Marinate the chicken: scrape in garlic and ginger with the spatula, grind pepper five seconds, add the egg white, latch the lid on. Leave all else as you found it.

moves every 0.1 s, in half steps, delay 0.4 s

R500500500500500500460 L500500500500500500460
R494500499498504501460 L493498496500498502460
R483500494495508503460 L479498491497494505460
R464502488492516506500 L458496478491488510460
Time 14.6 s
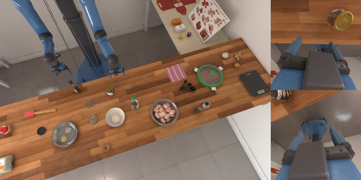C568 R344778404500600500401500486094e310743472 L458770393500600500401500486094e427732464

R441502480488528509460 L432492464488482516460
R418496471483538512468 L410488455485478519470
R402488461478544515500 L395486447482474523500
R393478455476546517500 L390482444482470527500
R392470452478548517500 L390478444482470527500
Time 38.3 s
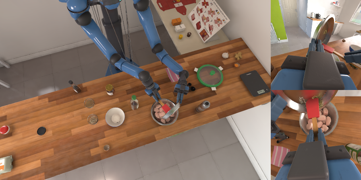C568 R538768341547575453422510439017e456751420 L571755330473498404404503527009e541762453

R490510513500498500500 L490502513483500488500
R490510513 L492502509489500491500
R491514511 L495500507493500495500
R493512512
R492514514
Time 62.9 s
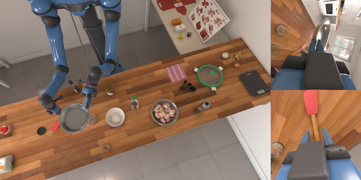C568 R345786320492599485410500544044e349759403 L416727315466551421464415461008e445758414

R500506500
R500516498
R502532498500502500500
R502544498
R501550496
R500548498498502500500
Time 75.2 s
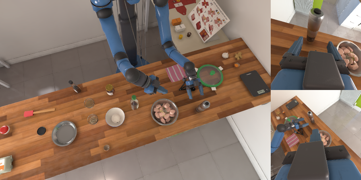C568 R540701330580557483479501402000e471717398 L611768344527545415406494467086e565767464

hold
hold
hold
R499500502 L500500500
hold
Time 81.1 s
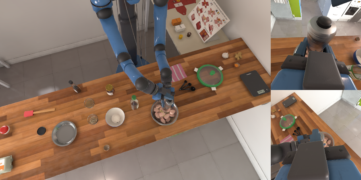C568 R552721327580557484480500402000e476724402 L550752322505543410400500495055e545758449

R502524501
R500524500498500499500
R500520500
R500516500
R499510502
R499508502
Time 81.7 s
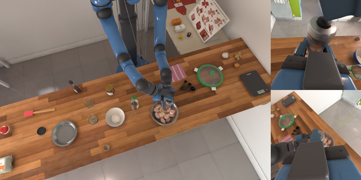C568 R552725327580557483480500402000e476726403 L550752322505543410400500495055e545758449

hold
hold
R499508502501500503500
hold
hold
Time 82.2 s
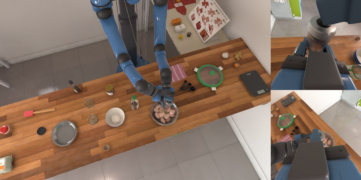C568 R552727327581556483480500402000e475728403 L550753322505543410400500495055e545758449

hold
hold
hold
hold
hold
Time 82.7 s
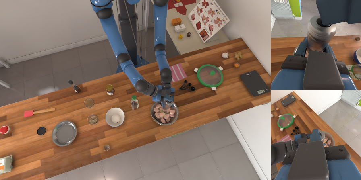C568 R552727327581556483480499402000e475727403 L550753322505543410400500495055e545758449

hold
hold
hold
L498492504498500499500
hold
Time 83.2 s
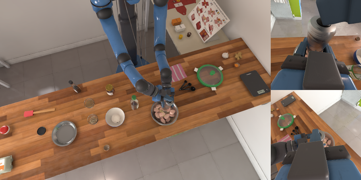C568 R552727327581556483480499402000e475727403 L550753322505543410400500495055e545758449

hold
hold
hold
hold
hold
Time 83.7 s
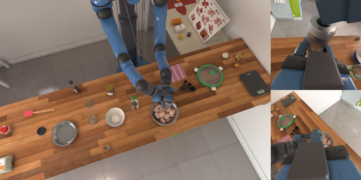C568 R552727327581556483480499402000e475727403 L550753322505543410400500495055e545758449

hold
hold
hold
hold
hold
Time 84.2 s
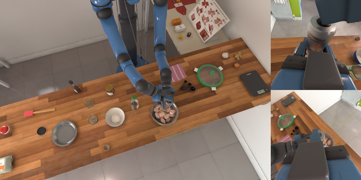C568 R552727327581556483480499402000e475727403 L550753322505543410400500495055e545758449

hold
hold
hold
hold
hold
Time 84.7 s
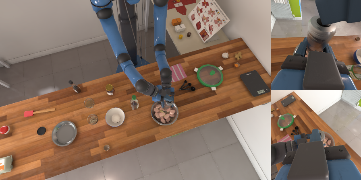C568 R552727327581556483480499402000e475727403 L550753322505543410400500495055e545758449

hold
hold
hold
hold
hold
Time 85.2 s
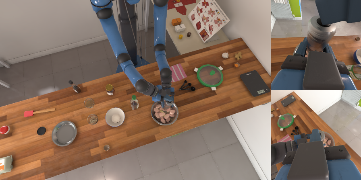C568 R552727327581556483480499402000e475727403 L550753322505543410400500495055e545758449

hold
hold
hold
hold
hold
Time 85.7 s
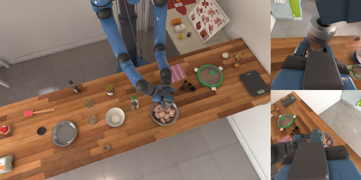C568 R552727327581556483480499402000e475727403 L550753322505543410400500495055e545758449

hold
hold
hold
hold
hold
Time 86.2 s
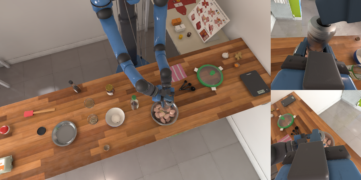C568 R552727327581556483480499402000e475727403 L550753322505543410400500495055e545758449

hold
hold
R499508502
R499496502
R499484502
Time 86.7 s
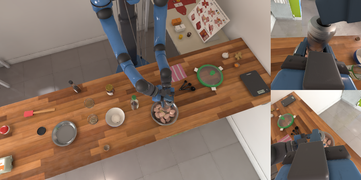C568 R552727327581556483480499402000e475727403 L550753322505543410400500495055e545758449

R499474502
R500470504
R501478503
hold
hold
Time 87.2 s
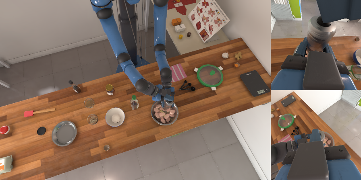C568 R552725327580557483480500402000e475726403 L550752322505542409400500495055e545758449

hold
hold
R490488504 L514498504
R478478506 L531498504500498500500
R459466509500502500500 L558496507
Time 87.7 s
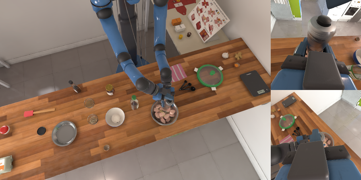C568 R552721327580557483480500402000e476724402 L550752323505542410400500495055e545758449

R440460514500506500500 L583496509498496499500
R419478518500518500500 L605498509497494501500
R403504520502530501540 L615500509498494499500
R394524521502534501540 L621500507498492499500
R389536521502534501540 L621502505498490499500
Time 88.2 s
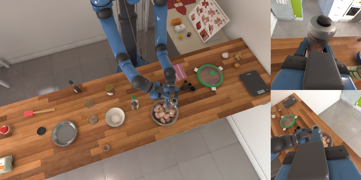C568 R545716328580557482478500402000e474724401 L560752323506542410400500493055e548758450

R390544519502534501540 L620508504498488499500
R390548519502534501540 L618514502496486500500
R392552520502532501540 L613524499494484500500
R395556519502532501540 L603532497496480498500
R395558519502532501530 L572544498496482498500
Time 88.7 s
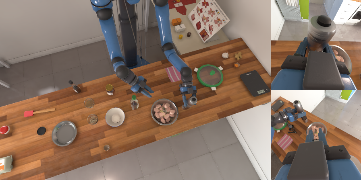C568 R517720333571558460451500413027e462743407 L593753325513541410401500486055e562756450

R395560519502532501500 L538554498496488498500
R393560518501532503500 L513560501498492499500
R393562518501532503500 L501556503
R395562517500530500500 L495544502
R397562518500530500500 L497526501500500500531
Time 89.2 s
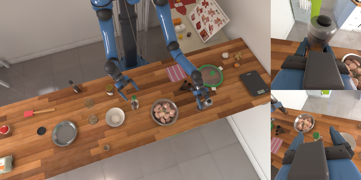C568 R488735338555559441427501432093e450762421 L619763324527537411404500471055e572751449

R396562520502532501500 L498510499
R396562520502532501500
R397562518502532501500
R397562518501534503500
R397562518501534503500 L499502502
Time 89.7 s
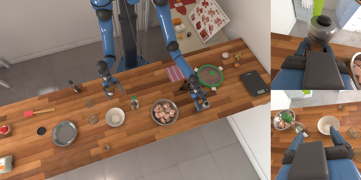C568 R458753343535559428410501457093e440775439 L620776324529537412405500468055e571752449

R397562518502534501500
R395564519502534501500
R396562520500534500500
R406554517499532502500
R420546514501528503500
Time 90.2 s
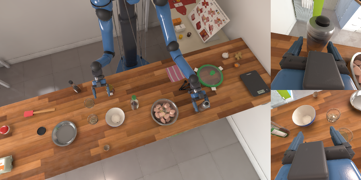C568 R429770348511561421401501487093e436781456 L620775324529536412405500469086e571752449

R443532511502520501500
R465518505500512500500
R484510502500506500500
hold
hold
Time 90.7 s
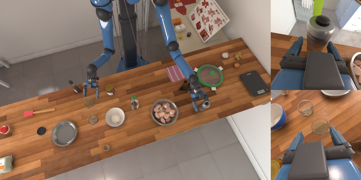C568 R404785353488561422401500516093e436784466 L620775324529537412405500468086e571752449

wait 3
R503498499 L502500501
hold
hold
R500500500 L500498500
hold
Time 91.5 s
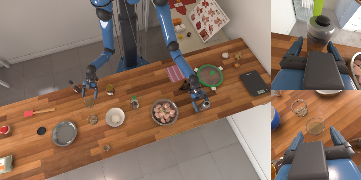C568 R401787353485561423402500520093e436784467 L620776324529537412405500468086e571752449

R500500500 L499498502
R500508494 L497496512
R499516487 L492490525
R496526474 L485480546
R493532465 L481474566
R492532462 L486474581504500502500
R492528466 L495476589509500504474
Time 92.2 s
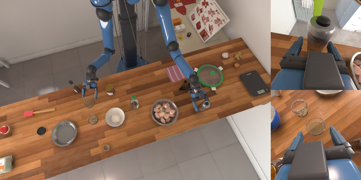C568 R401788352485561423402500520093e436784466 L620775325529537412405500468086e571753450

R494520474 L517486600516500504500
R496514483500500500460 L538498607521502507500
R499506491500500500460 L552504608523500507500
R502500496499500502460 L560508605523500507500
R501500498 L564512602520500508500
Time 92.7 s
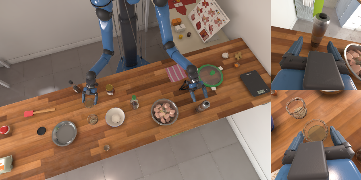C568 R399796343485561423402500520093e434782461 L617769344529540413405500468086e567767465

R498502499500500500460 L567514599519500506500
R498502499501500498490 L567516599519500506500
R500502500500502500490 L567516599519500506500
R500502500500502500490 L568516598517500505500
L566516597517500507500
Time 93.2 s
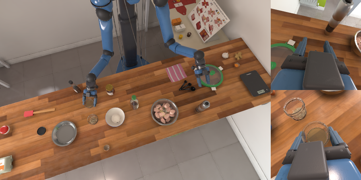C568 R399798340484561422402500520083e433782459 L630770373525558423405500468060e572771476

L560516590515500506500
L549512575512500503500
L534508553508500501500
L521504533506500502500
L509502515
